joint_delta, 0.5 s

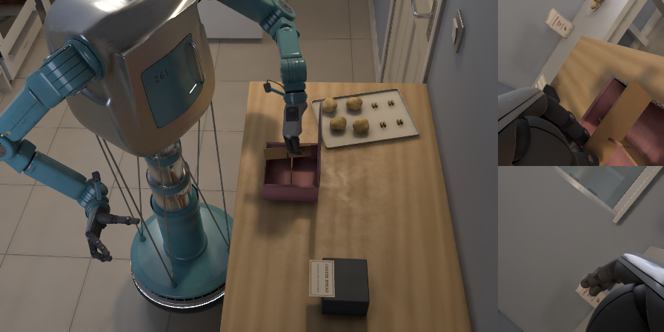R joints -46 29 -16 102 68 73 51, 223 -376 137, 98 12 15, 11 -99 8, 96, tips 15 -12 123, 21 106 124, 4 106 125. L joints 31 41 -49 113 47 -58 -16, 423 130 113, 18 6 -98, -43 90 -2, 0, tips 15 -40 125, 21 -54 125, 5 -51 125. Torso joints 440. Base. Camera 987 -801 1309, -41 51 -76, 82 57 -5

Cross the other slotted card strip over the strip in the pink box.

L526454465384545542388500t499490497i499506498m500506497 B500500500
